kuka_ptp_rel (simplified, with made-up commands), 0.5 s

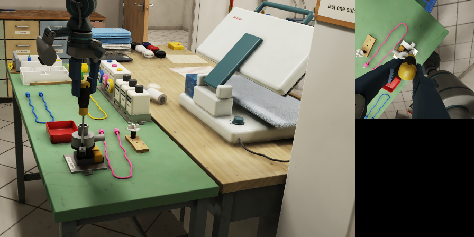R joints 25 11 119 0 52 -131, 412 -176 252, -4 2 -100, -96 -27 3, 31. Torso joints 246. Base. Camera 75 -1369 640, 46 82 -35, 88 -46 8

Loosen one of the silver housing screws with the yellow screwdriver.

PTP_REL {A1 -0.03, A2 -0.15, A3 0.19, A4 -2.05, A5 -0.68, A6 -31.26}
GRIP(0.1)
